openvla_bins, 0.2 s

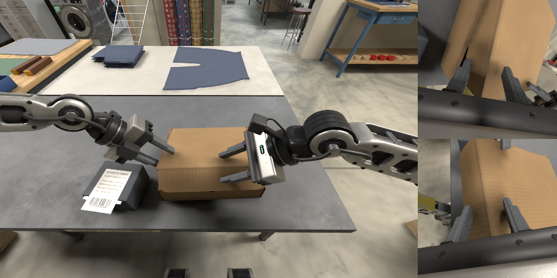R 40 66 389, -73 36 59, -3 -87 49, 51. L -123 46 437, 61 46 65, 75 -60 -28, 50. Base. Head 0 48. Camera 482, 0 -67 -74

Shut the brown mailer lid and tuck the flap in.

128 129 130 140 128 128 110 128 128 128 128 128 128 116 128 128 128 128 128
